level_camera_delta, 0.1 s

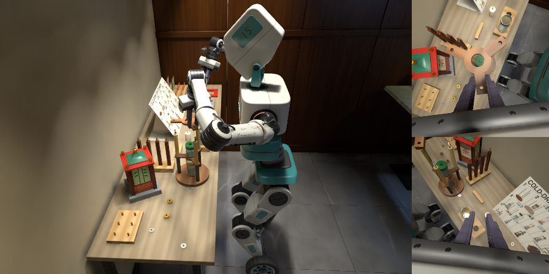R -52 693 1534, -38 87 -33, -66 0 75, 28. L -79 692 1130, -11 97 22, 90 0 44, 25. Base. Camera 1060, -2 56 83, 100 3 0

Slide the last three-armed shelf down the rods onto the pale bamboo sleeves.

R500500500 L499508514501500500484 B500500500
